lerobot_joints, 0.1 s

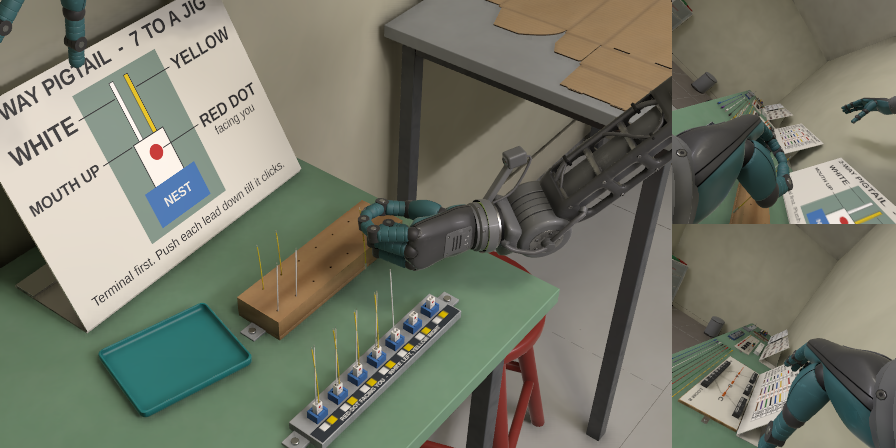R joints 8 7 -26 129 -8 -75 19, 517 -79 404, 40 8 -91, 90 16 41, 96, tips 15 -12 123, 21 106 124, 4 106 125, -13 107 122. L joints -42 15 -25 88 6 51 73, 215 69 140, 50 -87 0, -86 -50 -13, 0, tips 18 -40 106, 19 -51 108, 7 -44 64, -10 -43 57. Torso joints 544. Base. Camera 830 818 941, -47 -61 -64, -79 62 -1
{"right_j1.pos": 8.4, "right_j2.pos": 7.4, "right_j3.pos": -26.0, "right_j4.pos": 129.4, "right_j5.pos": -8.1, "right_j6.pos": -75.1, "right_j7.pos": 18.8, "right_grip.pos": 100, "right_thumb_x.pos": 14.9, "right_thumb_y.pos": -12.1, "right_thumb_z.pos": 123.1, "right_index_x.pos": 21.1, "right_index_y.pos": 105.7, "right_index_z.pos": 124.2, "right_middle_x.pos": 3.9, "right_middle_y.pos": 106.3, "right_middle_z.pos": 125.3, "right_ring_x.pos": -12.5, "right_ring_y.pos": 106.7, "right_ring_z.pos": 121.6, "left_j1.pos": -42.2, "left_j2.pos": 15.1, "left_j3.pos": -25.2, "left_j4.pos": 88.2, "left_j5.pos": 6.1, "left_j6.pos": 50.8, "left_j7.pos": 73.4, "left_grip.pos": 0, "left_thumb_x.pos": 17.8, "left_thumb_y.pos": -40.2, "left_thumb_z.pos": 106.4, "left_index_x.pos": 19.4, "left_index_y.pos": -50.6, "left_index_z.pos": 107.9, "left_middle_x.pos": 6.6, "left_middle_y.pos": -44.4, "left_middle_z.pos": 64.1, "left_ring_x.pos": -9.9, "left_ring_y.pos": -43.0, "left_ring_z.pos": 57.3, "t1.pos": 544.0, "forward.pos": 0.0, "left.pos": 0.0, "turn_left.pos": 0.0}

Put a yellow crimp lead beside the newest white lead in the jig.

{"right_j1.pos": 8.5, "right_j2.pos": 7.4, "right_j3.pos": -25.9, "right_j4.pos": 129.4, "right_j5.pos": -8.1, "right_j6.pos": -75.3, "right_j7.pos": 18.7, "right_grip.pos": 100, "right_thumb_x.pos": 14.9, "right_thumb_y.pos": -12.0, "right_thumb_z.pos": 123.1, "right_index_x.pos": 21.1, "right_index_y.pos": 105.6, "right_index_z.pos": 124.3, "right_middle_x.pos": 3.9, "right_middle_y.pos": 106.3, "right_middle_z.pos": 125.3, "right_ring_x.pos": -12.6, "right_ring_y.pos": 106.7, "right_ring_z.pos": 121.6, "left_j1.pos": -45.0, "left_j2.pos": 19.9, "left_j3.pos": -22.7, "left_j4.pos": 89.2, "left_j5.pos": 7.8, "left_j6.pos": 54.0, "left_j7.pos": 76.1, "left_grip.pos": 0, "left_thumb_x.pos": 18.5, "left_thumb_y.pos": -44.0, "left_thumb_z.pos": 104.1, "left_index_x.pos": 20.3, "left_index_y.pos": -46.5, "left_index_z.pos": 105.2, "left_middle_x.pos": 6.6, "left_middle_y.pos": -44.4, "left_middle_z.pos": 64.3, "left_ring_x.pos": -9.9, "left_ring_y.pos": -42.9, "left_ring_z.pos": 57.4, "t1.pos": 543.3, "forward.pos": 0.0, "left.pos": 0.0, "turn_left.pos": 0.0}
